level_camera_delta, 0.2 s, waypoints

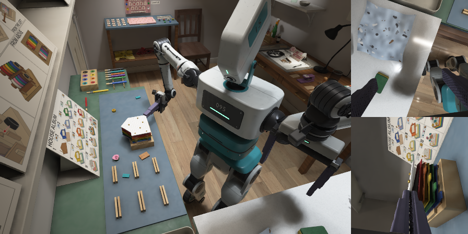R -145 799 938, -52 0 -86, -1 100 1, 3. L 325 509 355, 0 100 0, -68 0 73, 128. Base. Camera 912, 2 65 76, 100 -3 0

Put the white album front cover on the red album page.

R500500500507500502497 L500500500 B500500500
